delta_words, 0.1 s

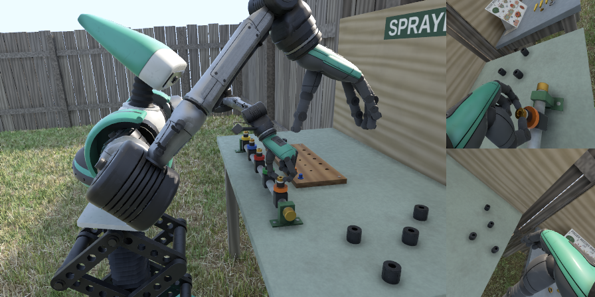R 179 129 516, 1 100 0, 99 -1 11, 96, tips 15 -12 123, 21 106 124, 4 106 125, -13 107 122, -28 104 102. L 156 379 832, 3 100 -3, -70 4 71, 8, tips 18 -30 106, 18 -62 108, 7 -45 63, -10 -43 56, -22 -41 51. Base. Camera 485, -1 31 95, 100 5 0

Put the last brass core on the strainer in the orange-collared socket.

R right 0t500500500i500500500 L down 1 close 1t500500500r500500500l501500501 B500500500
